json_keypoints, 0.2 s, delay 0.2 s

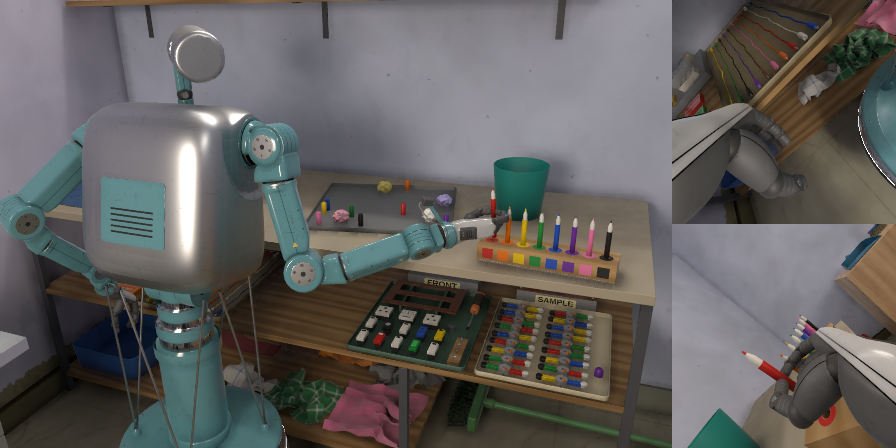R 354 -714 881, 96 -26 10, -26 -97 2, 0, tips 17 36 106, 19 56 108, 7 45 62. L 111 323 479, -26 0 -97, -97 0 26, 46, tips 15 -16 124, 21 -77 125, 4 -77 125. Base. Camera -1123 -945 1456, 84 38 -38, 40 -92 -4
{"right": {"points": [238.3, -682.8, 868.9, 356.3, -704.0, 880.4, 351.1, -723.3, 880.8], "thumb": [17.3, 36.0, 105.6], "index": [19.2, 55.9, 107.7], "middle": [6.7, 45.5, 62.3]}, "left": {"points": [141.3, 323.0, 594.5, 78.5, 323.0, 487.0, 142.7, 322.7, 470.0], "thumb": [15.1, -16.0, 124.3], "index": [21.1, -77.4, 125.4], "middle": [4.3, -77.4, 125.0]}, "base": [0.0, 0.0, 0.000]}

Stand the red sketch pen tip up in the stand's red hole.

{"right": {"points": [238.8, -682.8, 868.2, 356.7, -704.7, 879.2, 351.5, -724.3, 878.1], "thumb": [18.4, 47.0, 99.9], "index": [21.6, 42.5, 98.2], "middle": [6.8, 45.0, 62.7]}, "left": {"points": [141.1, 323.2, 594.8, 78.3, 323.2, 487.3, 142.5, 322.9, 470.3], "thumb": [15.3, -16.2, 124.4], "index": [21.0, -77.6, 125.4], "middle": [4.3, -77.3, 125.1]}, "base": [0.0, -0.2, 0.000]}
